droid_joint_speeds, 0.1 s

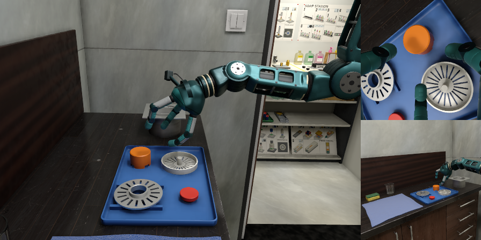R joints -13 1 95 47 -31 116, 548 158 108, 56 20 -81, -55 -64 -54, 70, tips 0 -43 153, 37 22 153, -37 22 153. Torso joints 845. Base. Camera 257 798 421, 33 -87 -37, -93 -36 3

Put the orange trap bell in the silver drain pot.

[0.00, 0.02, -0.03, 0.01, 0.00, -0.01, 0.53, 0.000, 0.000, 0.000, 0.000, 0.000, 0.000, 0.000, 0.000, 0.000, 0.000, 0.084, 0.000, 0.00]
